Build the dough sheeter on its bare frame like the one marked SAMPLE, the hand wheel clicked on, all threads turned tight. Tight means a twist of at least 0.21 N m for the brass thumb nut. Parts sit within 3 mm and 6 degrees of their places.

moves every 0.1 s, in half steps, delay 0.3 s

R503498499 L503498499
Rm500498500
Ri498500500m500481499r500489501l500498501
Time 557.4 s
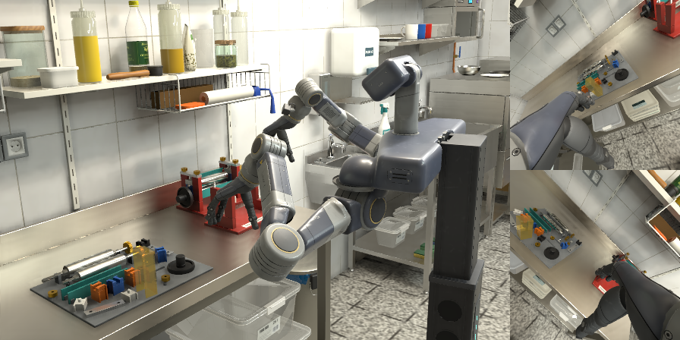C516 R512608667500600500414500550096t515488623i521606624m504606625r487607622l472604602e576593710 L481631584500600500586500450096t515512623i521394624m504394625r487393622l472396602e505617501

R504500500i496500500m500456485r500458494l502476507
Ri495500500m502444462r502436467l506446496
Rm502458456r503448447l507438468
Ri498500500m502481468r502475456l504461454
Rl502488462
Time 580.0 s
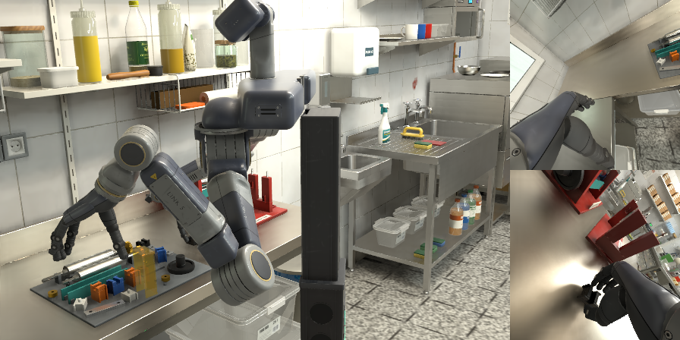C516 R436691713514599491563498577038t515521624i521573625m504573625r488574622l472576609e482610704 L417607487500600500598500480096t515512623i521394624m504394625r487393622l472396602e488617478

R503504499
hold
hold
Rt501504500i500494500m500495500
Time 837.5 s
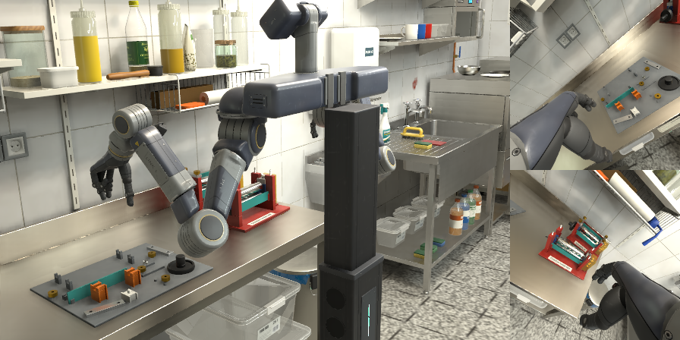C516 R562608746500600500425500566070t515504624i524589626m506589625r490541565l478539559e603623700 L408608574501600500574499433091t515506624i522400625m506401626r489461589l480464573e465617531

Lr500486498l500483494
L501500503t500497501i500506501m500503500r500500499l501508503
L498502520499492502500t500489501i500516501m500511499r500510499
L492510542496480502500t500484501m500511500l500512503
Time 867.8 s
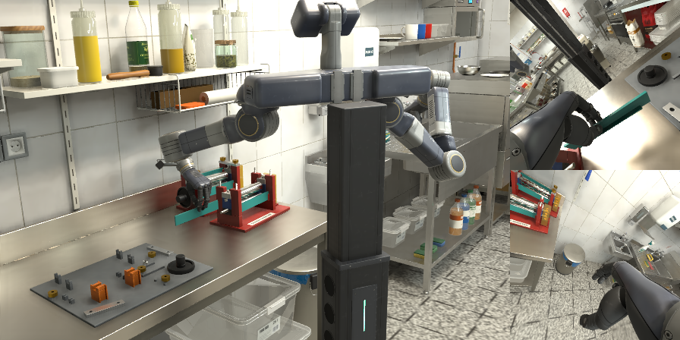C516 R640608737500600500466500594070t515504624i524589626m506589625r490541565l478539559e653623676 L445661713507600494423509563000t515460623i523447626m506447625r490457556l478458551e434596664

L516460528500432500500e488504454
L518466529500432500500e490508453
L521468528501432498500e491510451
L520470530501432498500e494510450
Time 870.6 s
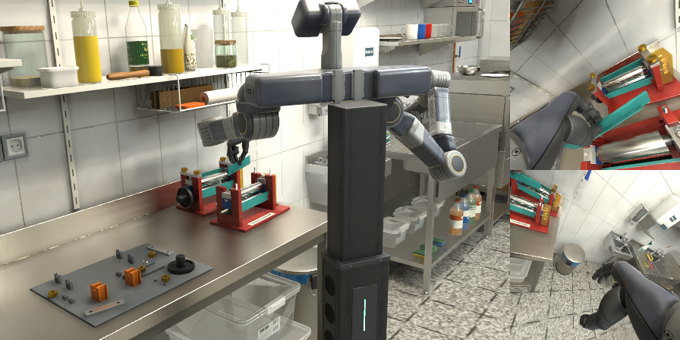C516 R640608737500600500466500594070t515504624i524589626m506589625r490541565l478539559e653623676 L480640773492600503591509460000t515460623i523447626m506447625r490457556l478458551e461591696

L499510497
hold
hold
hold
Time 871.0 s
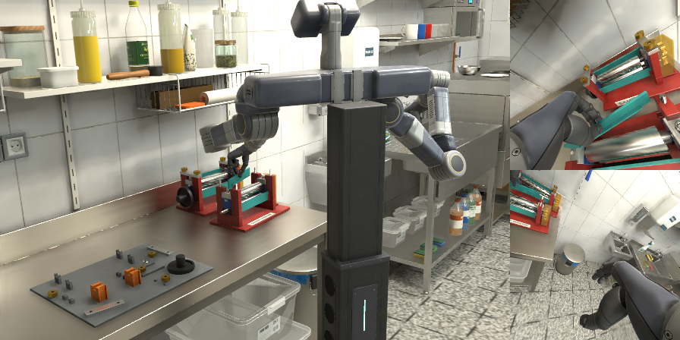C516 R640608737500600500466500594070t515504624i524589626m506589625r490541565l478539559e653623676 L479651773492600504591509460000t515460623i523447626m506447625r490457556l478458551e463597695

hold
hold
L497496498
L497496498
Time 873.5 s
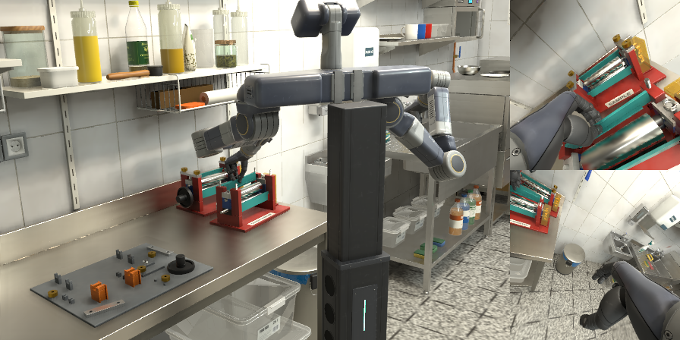C516 R640608737500600500466500594070t515504624i524589626m506589625r490541565l478539559e653623676 L478656774496600506579507439000t515460623i524447625m506447625r490457556l478458551e457600690

L499482497
L498484496502500501500
hold
hold
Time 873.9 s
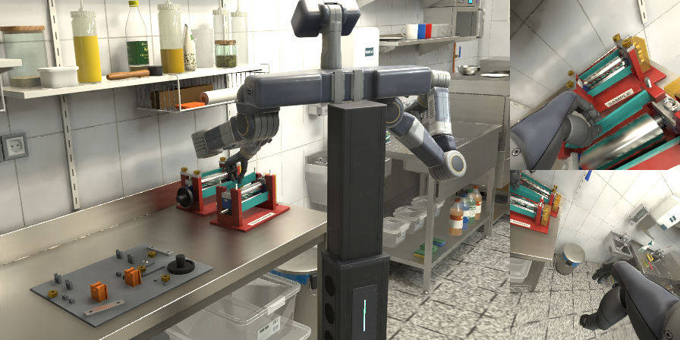C516 R640608737500600500466500594070t515504624i524589626m506589625r490541565l478539559e653623676 L479656774496600506579507439000t515460623i524447625m506447625r490457556l478458551e457600690

hold
hold
L498502499497498501500
L498506499
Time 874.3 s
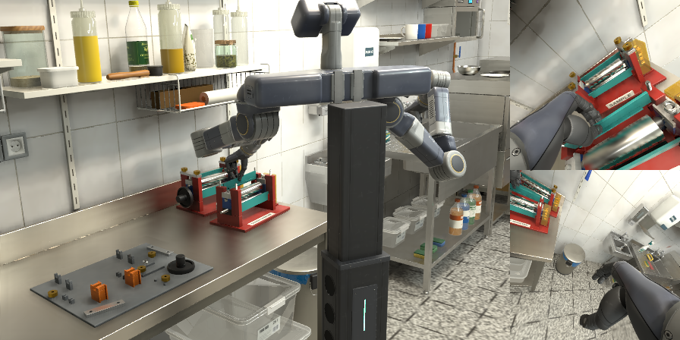C516 R640608737500600500466500594070t515504624i524589626m506589625r490541565l478539559e653623676 L478654774496600507579508439000t515460623i524447625m506447625r490457556l478458551e456599690

L498506499499498502500
L499508497
L499508497
L498506496
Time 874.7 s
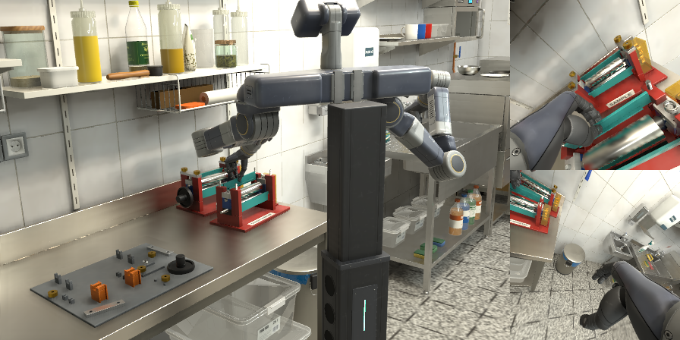C516 R640608737500600500466500594070t515504624i524589626m506589625r490541565l478539559e653623676 L478655774495600505580507440000t515460623i524447625m506447625r490457556l478458551e457599690

L498502496
hold
hold
hold
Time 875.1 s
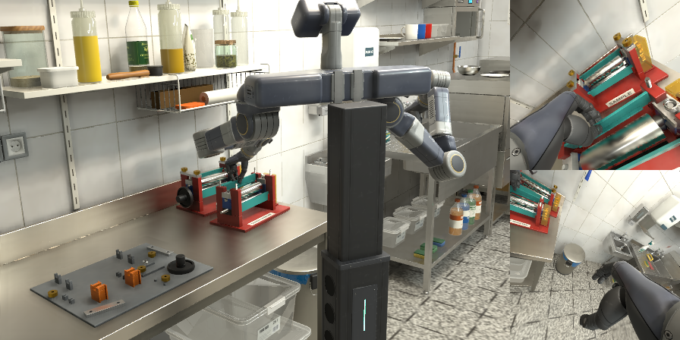C516 R640608737500600500466500594070t515504624i524589626m506589625r490541565l478539559e653623676 L478657774494600505580508440000t515460623i524447625m506447625r490457556l478458551e458600690

hold
L501498498
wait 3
L499512497
L499522497501500498500
L499516497
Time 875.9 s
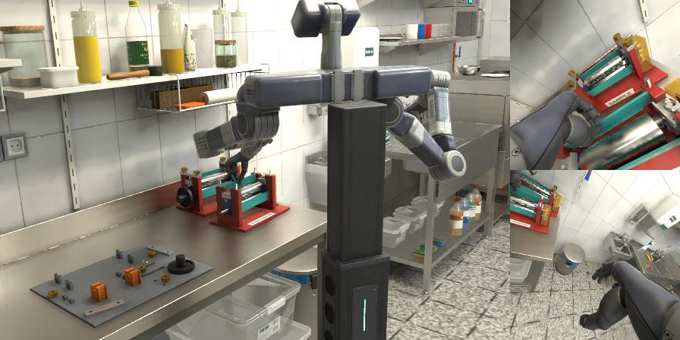C516 R640608737500600500466500594070t515504624i524589626m506589625r490541565l478539559e653623676 L479657774494600505580508440000t515460623i524447625m506447625r490457556l478458551e458600690

L499504497
hold
hold
Lt502478490i497513494m499511494
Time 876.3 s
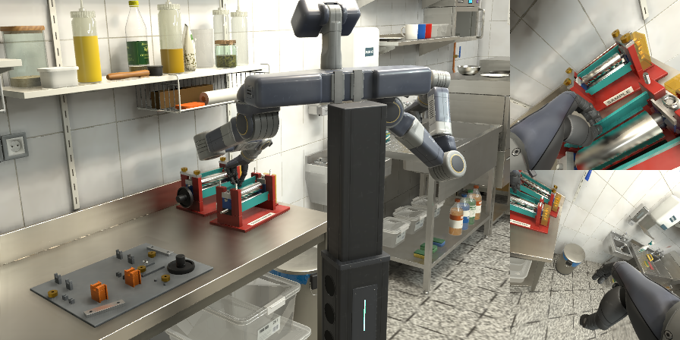C516 R640608737500600500466500594070t515504624i524589626m506589625r490541565l478539559e653623676 L479660774495600506580507440000t515460623i524447625m506447625r490457556l478458551e458602690

Lt501500500i500501500m500501500
Lt500501500i500498500m500499500
Lt500502500i500497500m500497500
Lt500502499i500496499m500496499
Lt500504500i500494500m500494500r500501502l500501501
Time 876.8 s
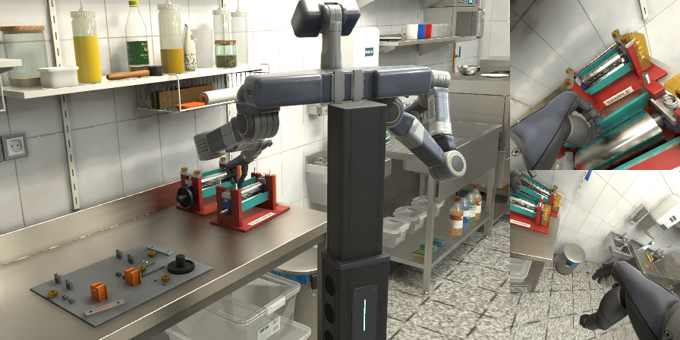C516 R640608737500600500466500594070t515504624i524589626m506589625r490541565l478539559e653623676 L479660774495600505580507440000t515461624i524447625m506446625r490457556l478458551e458602690

Lt500504500m500495500r500500504l501503503
Lr500501504l501502505
L498486496r500503504
L498462496r500502504l500500502e493478505
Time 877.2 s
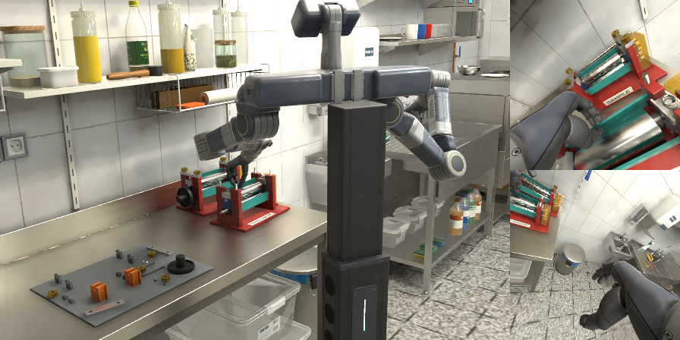C516 R640608737500600500466500594070t515504624i524589626m506589625r490541565l478539559e653623676 L479660774495600506580507440007t515465624i524442625m506442625r490457556l478458551e458602690

L490446485498506499500t500500501r500501505l500499503
L475446463497518501500
L466464448497524501500r500500502l500500503
L462490446497524501500r500500501
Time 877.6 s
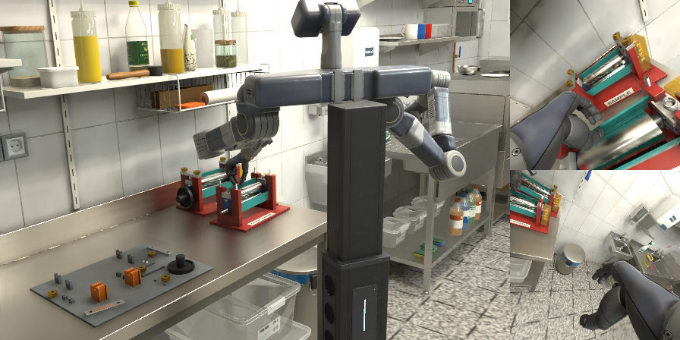C516 R640608737500600500466500594070t515504624i524589626m506589625r490541565l478539559e653623676 L479657774495600506580507440013t515467624i524439626m506439625r490460562l479461556e457600690

L471506458497516501500
Le483498481
L500502496500502500500
hold
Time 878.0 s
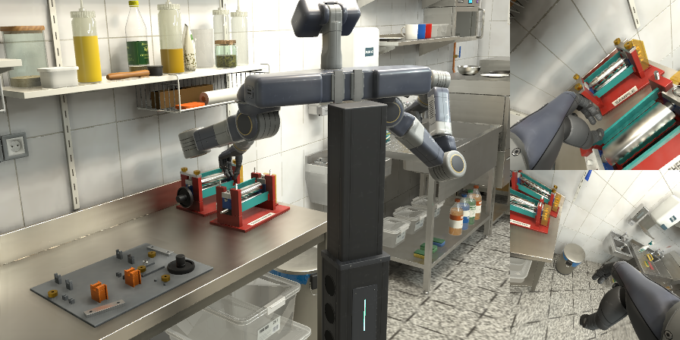C516 R640608737500600500466500594070t515504624i524589626m506589625r490541565l478539559e653623676 L472649765495600504570507429013t515467625i524439626m506439625r490460565l478460559e446598681

hold
hold
hold
Lt500505501i500494502m499504498
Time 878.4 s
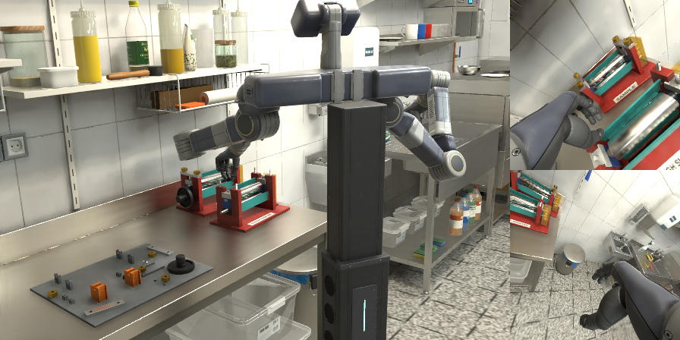C516 R640608737500600500466500594070t515504624i524589626m506589625r490541565l478539559e653623676 L471650763495600504567506426013t515467625i524439626m506439625r490460566l478461559e443598678

Lt499518502i498479503m499514485
Lt499533501i497466501m499518467
Lt500538498i494464497m500512458
Lt501529496i495475495m500503467
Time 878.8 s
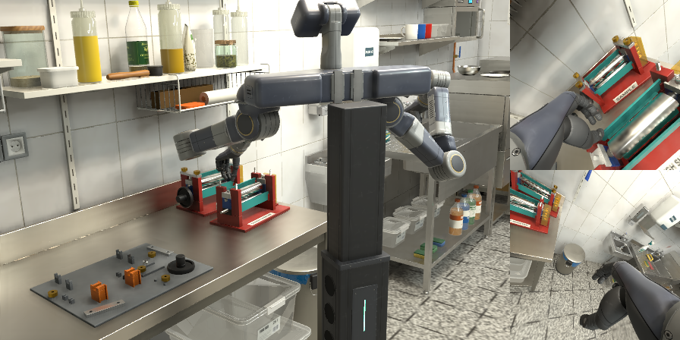C516 R640608737500600500466500594070t515504624i524589626m506589625r490541565l478539559e653623676 L471650763495600504568506427014t515468625i524438626m506439625r490460566l478461559e443598678

Li494488496m501499482
Lm501500493
hold
L496494495t500496501i499504501
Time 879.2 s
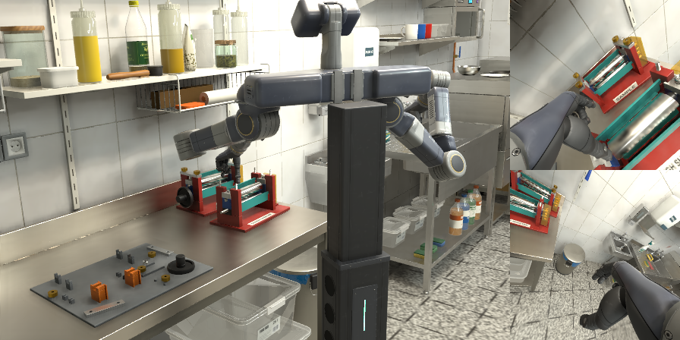C516 R640608737500600500466500594070t515504624i524589626m506589625r490541565l478539559e653623676 L471650763495600504568506427064t515507625i519399626m505457582r490460566l478461559e443598678

L488470481500504500500t500488502i500512502
L476448465500510500500t500487501e467474469
L459450439497520501500t500487500i500513500e448472435
L446468418496530502500t500490500i500511500e441482403
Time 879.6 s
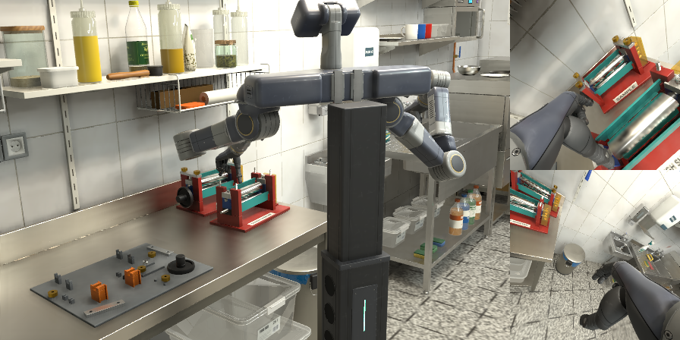C516 R640608737500600500466500594070t515504624i524589626m506589625r490541565l478539559e653623676 L471650763495600504568506427070t515512623i515395624m506457575r490460566l478461559e443598678

L439484409496534502500t500489500i500511500e444490382
R498498496 L439496409496536502500t500486500i500512500e456492373
L443504416496538502500i500511500e469490373
L447510420496538502500t500490500i500512500e483486379
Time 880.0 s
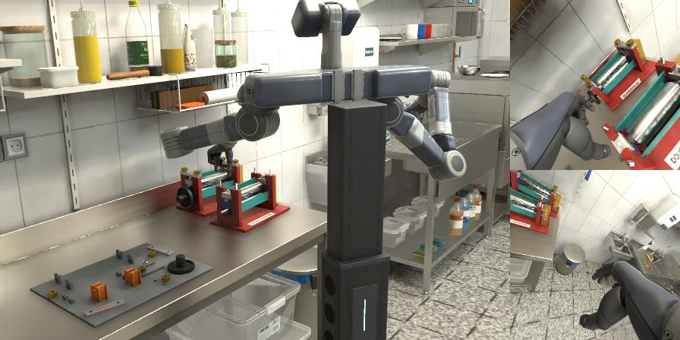C516 R640608737500600500466500594070t515504624i524589626m506589625r490541565l478539559e653623676 L463641752494600503556506418046t515496624i515412625m506457575r490460566l478461559e433594664

L449512424498538503500t500491500i500507500e493480385
L451512425498538503500t500492500i500506500
L453516426497538505500t500497499i500506499l501500500
L453518429497538505500t501484495i502521494m500500497r500500498l501500499
